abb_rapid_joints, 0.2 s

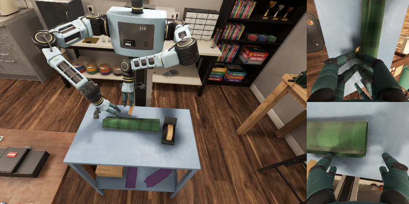R joints 86 42 -112 99 -83 64 -38, 419 -139 36, -17 17 -97, 0 -98 -17, 109, tips 19 -63 131, 19 63 131, -19 63 131, -19 -62 131. L joints 96 8 -115 116 -121 75 116, 380 -24 89, 42 -1 -91, 91 -1 42, 0, tips 17 1 131, 19 -12 131, -19 -4 132, -19 5 132. Torso joints 756. Base. Camera 921 107 696, -69 2 -73, -4 100 6
T_ROB_R: MoveAbsJ [85.6,42.1,-111.6,99.2,-82.6,63.6,-38.0], vmax, fine, tool0;
T_ROB_R: g_MoveTo 109.4;
T_ROB_R: Set_thumb [18.8,-62.7,131.0];
T_ROB_R: Set_index [18.6,62.9,131.0];
T_ROB_R: Set_middle [-18.6,62.7,131.0];
T_ROB_R: Set_ring [-18.6,-62.4,131.4];
T_ROB_L: MoveAbsJ [95.6,7.8,-115.4,116.2,-120.5,74.8,116.3], vmax, fine, tool0;
T_ROB_L: g_MoveTo 0.0;
T_ROB_L: Set_thumb [17.2,0.6,130.8];
T_ROB_L: Set_index [18.6,-11.8,130.9];
T_ROB_L: Set_middle [-18.6,-4.1,131.7];
T_ROB_L: Set_ring [-18.6,4.8,131.5];
Set_torso [755.8];
Set_base [0.0,0.0,0.0];

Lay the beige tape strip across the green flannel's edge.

T_ROB_R: MoveAbsJ [85.5,42.0,-111.6,99.1,-82.5,63.7,-38.1], vmax, fine, tool0;
T_ROB_R: g_MoveTo 110.0;
T_ROB_R: Set_thumb [18.8,-62.3,131.2];
T_ROB_R: Set_index [18.6,63.5,131.2];
T_ROB_R: Set_middle [-18.6,62.9,131.2];
T_ROB_R: Set_ring [-18.6,-62.7,131.3];
T_ROB_L: MoveAbsJ [93.8,10.2,-113.7,109.8,-112.5,70.5,105.8], vmax, fine, tool0;
T_ROB_L: Set_thumb [19.1,-29.6,106.7];
T_ROB_L: Set_index [18.6,32.2,94.5];
T_ROB_L: Set_middle [-18.6,37.8,91.7];
T_ROB_L: Set_ring [-18.6,-38.0,91.4];
Set_base [-0.2,0.1,0.0];
